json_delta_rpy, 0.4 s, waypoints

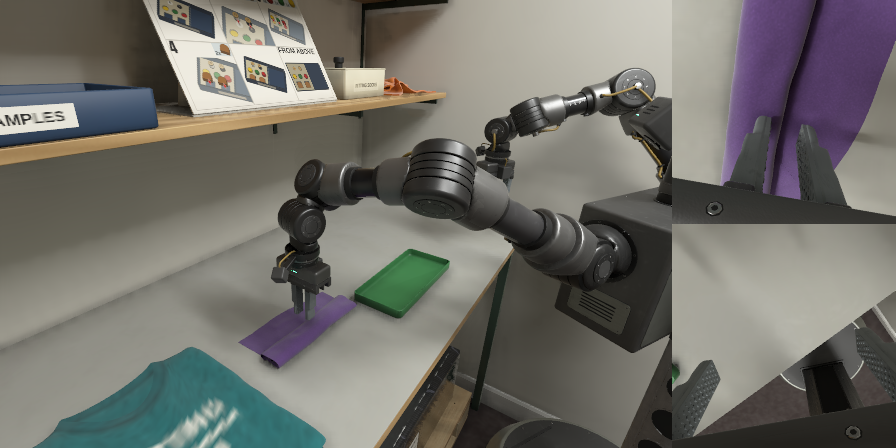R 449 88 155, 0 0 -100, 0 -100 0, 110. L 315 742 44, 0 0 -100, 90 44 0, 22. Camera -308 971 527, 83 -40 -39, -43 -90 1

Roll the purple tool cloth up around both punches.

{"right": {"position": {"x": -0.6, "y": -0.8, "z": 0.4}, "rotation": {"roll": 0.1, "pitch": 0.0, "yaw": -0.1}}, "left": {"position": {"x": -51.7, "y": -25.2, "z": 10.1}, "rotation": {"roll": 0.1, "pitch": 0.1, "yaw": 0.1}, "grip": 0.23}}
